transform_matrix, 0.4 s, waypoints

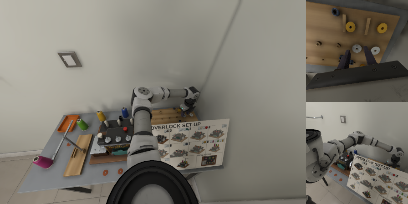R 759 -261 43, 1 0 -100, 45 -89 0, 41. Base. Camera 250 -1 716, 69 -1 -72, -1 -100 0
matrix: 0.891 0.454 0.010 0.759 0.454 -0.891 0.001 -0.261 0.009 0.004 -1.000 0.043; gripper: 0.041
base: 0.000 0.000 0.000

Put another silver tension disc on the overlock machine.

matrix: 0.891 0.455 0.012 0.759 0.455 -0.891 0.000 -0.260 0.010 0.005 -1.000 0.029
